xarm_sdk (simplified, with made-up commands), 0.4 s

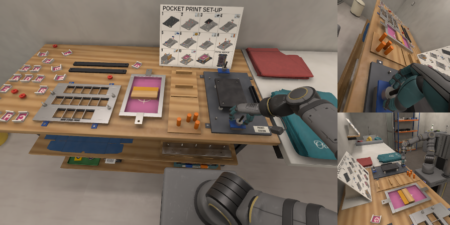R 335 -95 59, 1 0 -100, 59 81 0, 30, tips 6 15 105, 17 58 105, 3 58 105. Base. Head 3 54. Camera 13 161 544, 58 3 -81, 5 -100 0
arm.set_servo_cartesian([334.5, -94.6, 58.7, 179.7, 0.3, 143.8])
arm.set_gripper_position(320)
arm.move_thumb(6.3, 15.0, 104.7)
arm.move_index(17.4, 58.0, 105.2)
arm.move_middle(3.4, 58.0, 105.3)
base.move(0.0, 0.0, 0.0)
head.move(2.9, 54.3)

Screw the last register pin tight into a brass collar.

arm.set_servo_cartesian([344.6, -117.2, 58.3, 179.7, 0.2, 143.7])
arm.set_gripper_position(256)
arm.move_thumb(13.8, 21.4, 104.2)
arm.move_index(17.8, 58.5, 105.8)
arm.move_middle(3.0, 57.9, 105.5)
base.move(0.0, 0.1, 0.0)
